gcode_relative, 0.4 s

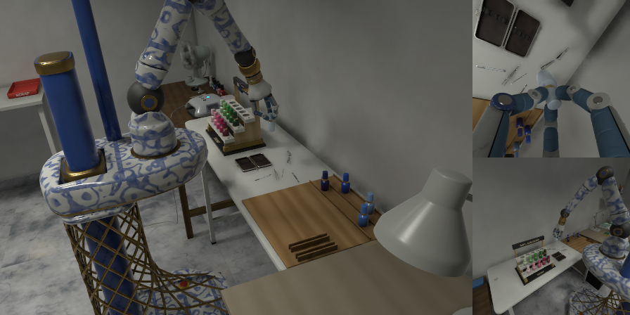R 503 116 199, 31 0 -95, 95 0 31, 13, tips 0 -13 146, 13 7 146, -14 7 147. Base. Camera -36 -1220 778, 25 85 -46, 94 -32 -9

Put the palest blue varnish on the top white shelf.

G91 G1 X-32.7 Y84.5 Z25.2 A0.2 B1.1 C0.0 S0.3
